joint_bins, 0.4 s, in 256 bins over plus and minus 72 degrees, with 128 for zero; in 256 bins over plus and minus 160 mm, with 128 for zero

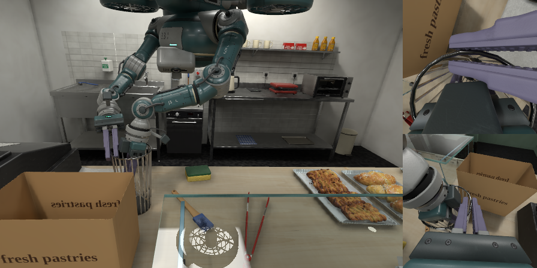R joints 45 -6 -54 36 -90 28 -64, 459 134 1114, 39 77 -50, 88 -47 -5, 9. L joints 43 22 -64 63 42 -59 20, 433 148 1019, 29 -6 -95, -33 -94 -4, 31. Torso joints 850. Camera 685 656 1395, -70 -61 -37, -67 74 4

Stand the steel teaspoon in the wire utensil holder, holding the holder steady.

128 128 128 128 128 128 128 23 128 128 128 128 129 128 127 81 128
